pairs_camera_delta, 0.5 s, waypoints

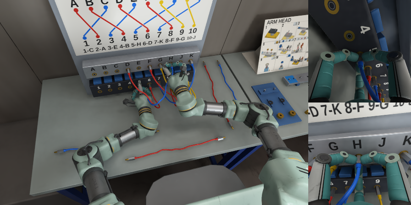R 79 -177 919, -23 -81 54, 78 18 60, 9, tips 0 -14 130, 10 4 131, -12 4 131. L -73 -81 999, -19 -78 60, -7 -60 -80, 9, tips 0 14 132, 10 -5 132, -10 -6 132. Base. Camera 1698, 3 -57 -82

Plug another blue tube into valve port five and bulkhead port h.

R: position x=+0 y=+1 z=-1 rotation rx=+0.2 ry=+0.0 rz=+0.0 grip=+6 thumb thumb_x=+0 thumb_y=-4 thumb_z=+0 index index_x=+3 index_y=+2 index_z=+0 middle middle_x=-3 middle_y=+2 middle_z=+0 | L: position x=+0 y=-1 z=-2 rotation rx=-0.1 ry=+0.0 rz=-0.1 grip=+6 thumb thumb_x=+0 thumb_y=+4 thumb_z=+0 index index_x=+3 index_y=-2 index_z=+0 middle middle_x=-3 middle_y=-2 middle_z=+0 | base forward=-1 left=+0 turn_left=+0.0
